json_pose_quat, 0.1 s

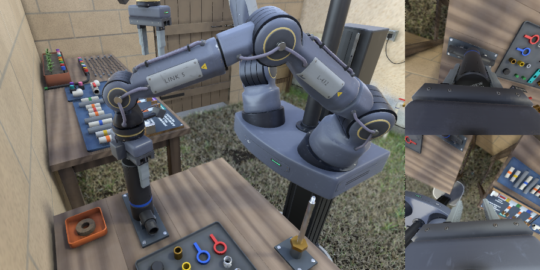R 446 -235 381, 0 0 -100, 54 -84 0, 48. L 595 -6 142, 0 0 -100, -24 97 0, 57. Base. Camera 694 496 556, -42 -74 -52, -87 49 0
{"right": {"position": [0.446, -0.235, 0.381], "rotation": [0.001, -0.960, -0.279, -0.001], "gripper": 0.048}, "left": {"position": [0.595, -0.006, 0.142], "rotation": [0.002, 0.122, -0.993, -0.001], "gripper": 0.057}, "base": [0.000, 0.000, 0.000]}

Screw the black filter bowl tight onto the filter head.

{"right": {"rotation": [0.000, -0.960, -0.279, -0.001], "gripper": 0.049}, "left": {"position": [0.597, -0.007, 0.143], "rotation": [-0.002, -0.117, -0.993, 0.001], "gripper": 0.047}}
